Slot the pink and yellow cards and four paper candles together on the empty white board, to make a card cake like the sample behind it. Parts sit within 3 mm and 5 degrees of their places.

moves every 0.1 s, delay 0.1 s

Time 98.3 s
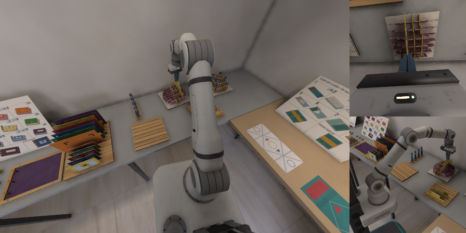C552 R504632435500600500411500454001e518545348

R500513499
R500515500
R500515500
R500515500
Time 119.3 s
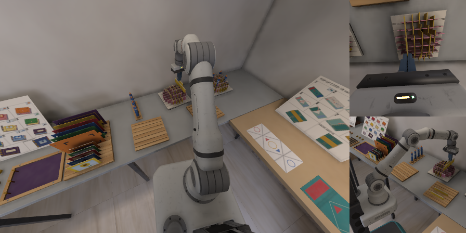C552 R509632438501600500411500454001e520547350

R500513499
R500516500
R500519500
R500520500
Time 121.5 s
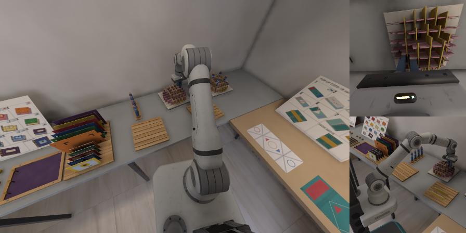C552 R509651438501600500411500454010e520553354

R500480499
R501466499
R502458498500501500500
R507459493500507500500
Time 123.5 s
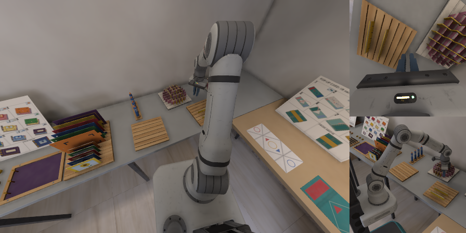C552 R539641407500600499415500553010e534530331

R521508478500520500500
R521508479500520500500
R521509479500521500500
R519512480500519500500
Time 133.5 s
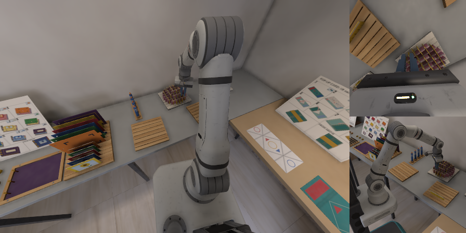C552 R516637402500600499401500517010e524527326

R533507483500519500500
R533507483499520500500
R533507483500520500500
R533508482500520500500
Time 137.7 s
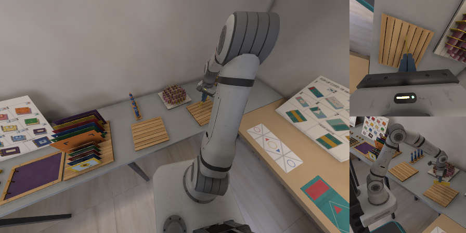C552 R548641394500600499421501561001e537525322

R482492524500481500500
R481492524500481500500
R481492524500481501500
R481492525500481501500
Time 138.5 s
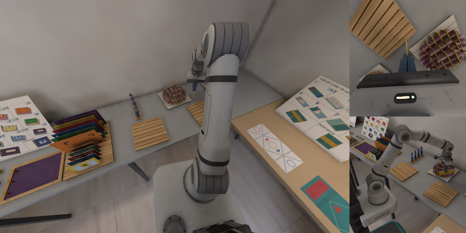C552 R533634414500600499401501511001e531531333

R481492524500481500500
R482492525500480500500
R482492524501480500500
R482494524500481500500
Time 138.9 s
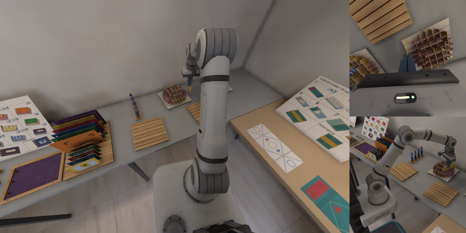C552 R527631423501600499401500487001e528536339

R482502523500482500500
R484513522500483500500
R489527514500488500500
R495534507
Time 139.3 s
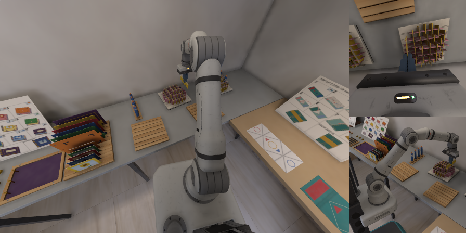C552 R519632434501600499409500458001e525543346

R499531502501499501500
R500523500
R500511499
hold
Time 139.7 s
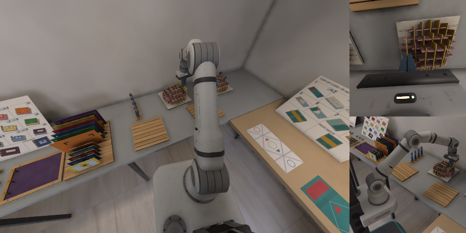C552 R517644435500600499411500454001e524548351

R500500500
hold
hold
R500504499
R500508499
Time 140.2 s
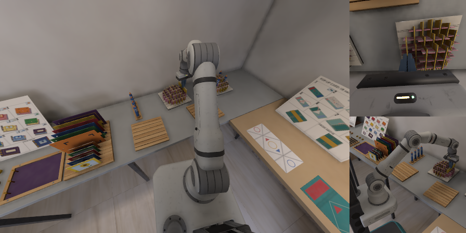C552 R517645435500600500411500454001e524548351

R500511499
R500510500
R500511500
R500512500
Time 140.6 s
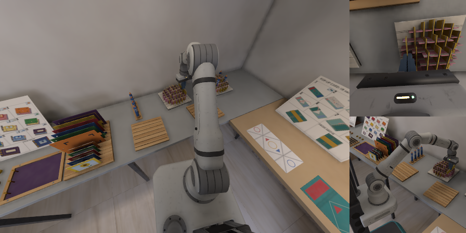C552 R517649435500600500411500454001e524550352

R500513500
R500513499
R500513499
R500513500
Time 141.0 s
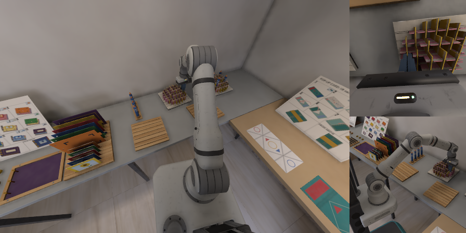C552 R517654435500600500411500454001e524552354

R500508500
hold
hold
hold
R501500500500500500510
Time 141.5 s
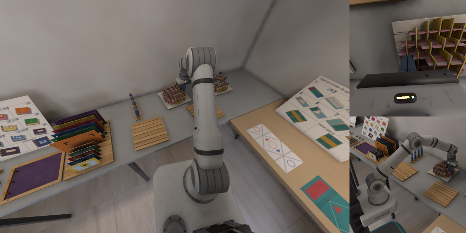C552 R517657435500600500411500454001e524553355

R501500500500500500509
hold
R500500500
hold
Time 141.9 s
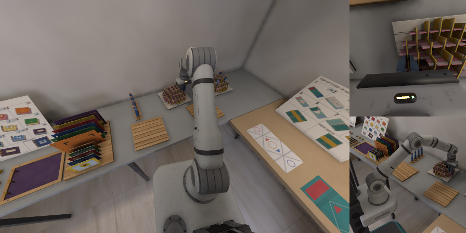C552 R517657435500600499411500454010e524553355

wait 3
R500491500
R500482500
R500468500
R500459499
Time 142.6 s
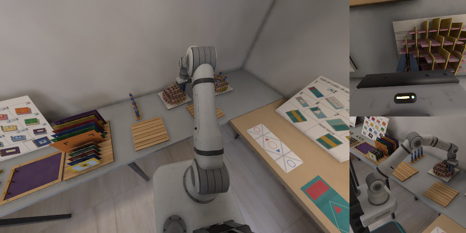C552 R517654435500600500411500454010e524552354

R499452499
R496451498500499500503
R485456495500496500503
R473463490500493500504
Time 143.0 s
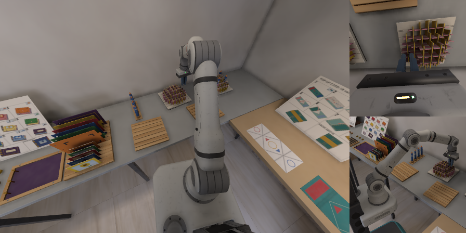C552 R517636435500600500411500454010e524545348

R459477484500491500500
R451490480500489500503
R446498479499488500500
R445499479499488500503
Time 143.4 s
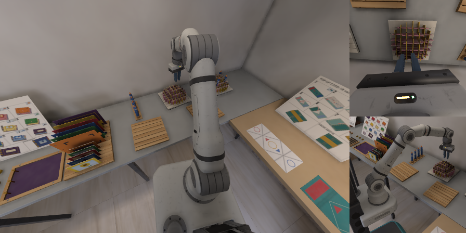C552 R502626429500600500418500443017e518540342

R446499480500488500500
R446499479500488500500
R446499479500488500500
R446499479500488501505
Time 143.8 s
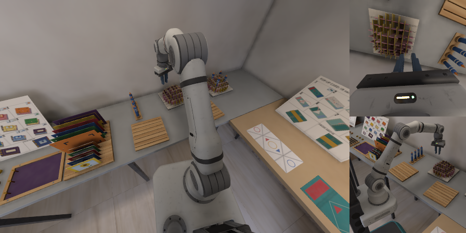C552 R480626421501600500428500430020e508538338

R446499479500488501500
R446499479500488501503
R445499479500488500500
R446499479500488500500
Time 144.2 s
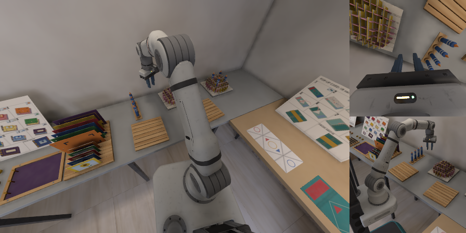C552 R458625413500600500441500419028e498538334

R446499479500488500500
R447500479500488501504
R451504481500489501500
R459508484500491501500
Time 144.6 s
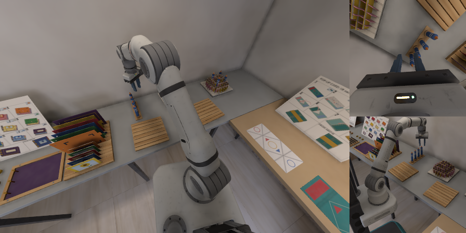C552 R436625404501600500456500410032e488542332

R475514490500494500500
R489516496
R498511499
hold
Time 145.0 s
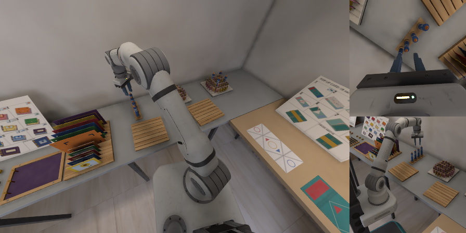C552 R424630400501600500464501407032e482546331

R501500500
hold
hold
hold
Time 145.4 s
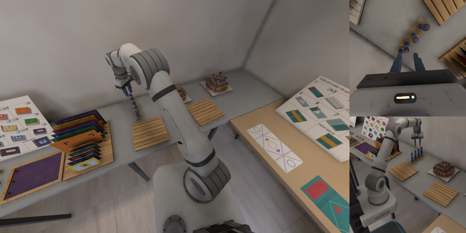C552 R424631400500600500464500407032e481546332

R501506501
R502514502
R503521502
R503523502
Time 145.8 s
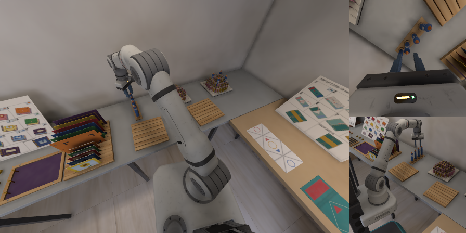C552 R425635400500600500464500407032e481547332

R502522501
R501521501
R500518500
R500515500
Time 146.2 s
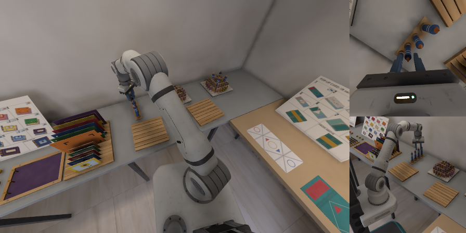C552 R426644401500600500464500407032e480549334

R500508500
hold
hold
R500500499500500500468
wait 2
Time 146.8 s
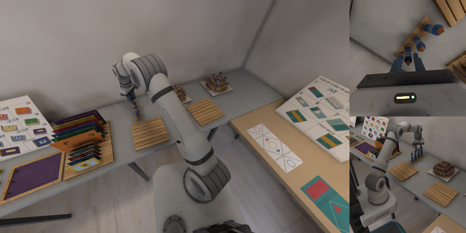C552 R426647401500600500464500407032e479551335

R500499500
hold
hold
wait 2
R500491500
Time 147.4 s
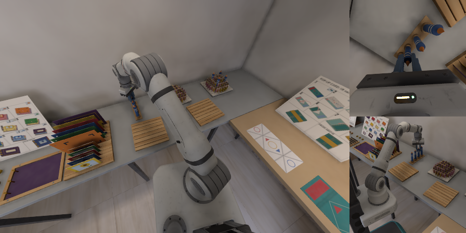C552 R426647401500600500464500407019e479551335

R500481500
R502467500
R505459501
R517457505
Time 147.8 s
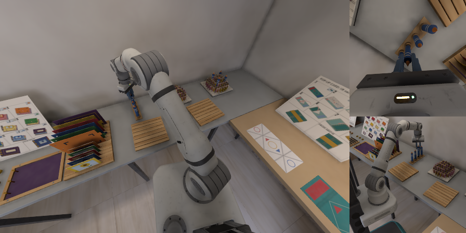C552 R426638401500600500464500407019e481548334

R532462509499499500500
R546474513
R552484515500499500500
R555490516500499499500
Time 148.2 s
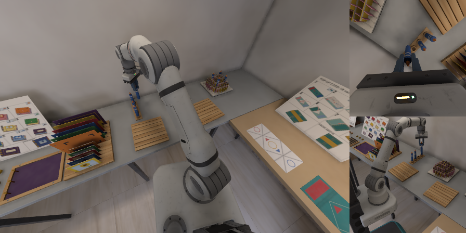C552 R440624405500600500465500406019e489541332

R556490517500499499500
R556490517500499500500
R556490516500499500500
R556490516
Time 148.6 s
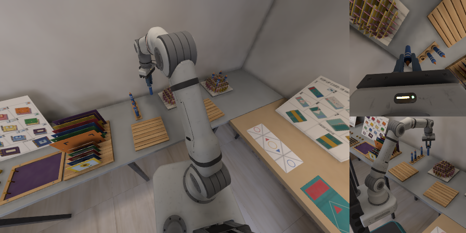C552 R462620412499600500467500406019e500536332

R556490516500499499500
R556490517500498499500
R556490516
R556490516
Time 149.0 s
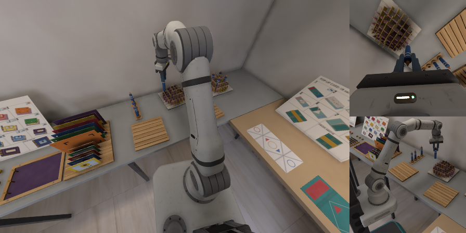C552 R485616418500600499468499405019e510533333

R556491516500499500500
R553495515
R546501513500499499500
R529509509
